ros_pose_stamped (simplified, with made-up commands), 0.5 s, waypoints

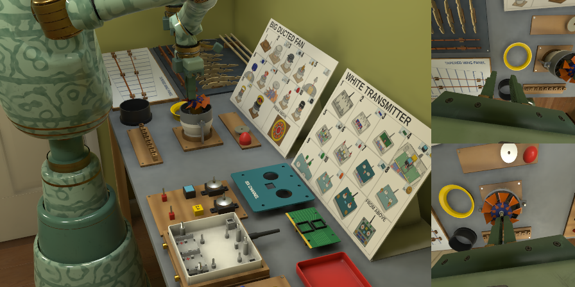R 367 -66 146, 0 -1 -100, 11 -99 1, 5. L 392 151 195, 0 -1 -100, -24 -97 1, 28. Base. Camera 1 -1579 859, 24 84 -49, 95 -29 -3
right_pose: {position: {x: 0.3672, y: -0.0662, z: 0.1462}, orientation: {x: 0.998, y: 0.055, z: -0.001, w: 0.004}}
right_gripper: {position: 0.0053}
left_pose: {position: {x: 0.3920, y: 0.1505, z: 0.1954}, orientation: {x: 0.993, y: -0.119, z: 0.002, w: 0.003}}
left_gripper: {position: 0.0285}
base: {forward: 0.0000, left: 0.0000, turn_left: 0.000}

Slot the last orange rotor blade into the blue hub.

right_pose: {position: {x: 0.3672, y: -0.0662, z: 0.1402}, orientation: {x: 0.994, y: 0.105, z: -0.001, w: 0.004}}
right_gripper: {position: 0.0063}
left_pose: {position: {x: 0.3924, y: 0.1497, z: 0.1953}, orientation: {x: 0.993, y: -0.119, z: 0.002, w: 0.003}}
left_gripper: {position: 0.0275}
base: {forward: 0.0000, left: 0.0004, turn_left: 0.000}
